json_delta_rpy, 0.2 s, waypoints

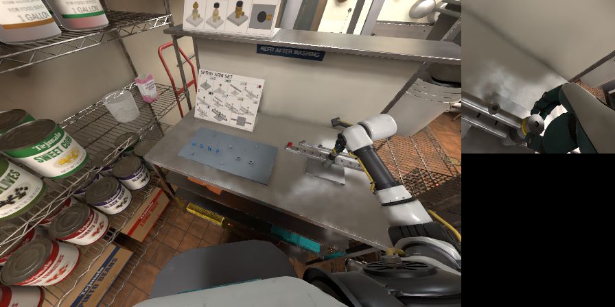R 470 -552 1024, 0 0 -100, 81 -59 0, 25, tips 16 27 124, 24 67 126, 7 67 126, -10 42 56, -22 42 51. Base. Camera 70 -18 1525, 65 -8 -75, -13 -99 0

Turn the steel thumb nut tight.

{"arm": {"position": {"x": -0.7, "y": 0.5, "z": 0.4}, "rotation": {"roll": 0.0, "pitch": 0.5, "yaw": -27.5}, "grip": 0.10, "thumb": {"thumb_x": 3.0, "thumb_y": 15.0, "thumb_z": -4.0}, "index": {"index_x": -1.0, "index_y": -10.0, "index_z": -3.0}, "middle": {"middle_x": -1.0, "middle_y": -9.0, "middle_z": -4.0}, "ring": {"ring_x": -0.8, "ring_y": 1.1, "ring_z": -0.4}, "little": {"little_x": 0.6, "little_y": -0.8, "little_z": 0.7}}, "base": {"forward": -0.1, "left": 0.0, "turn_left": 0.0}}
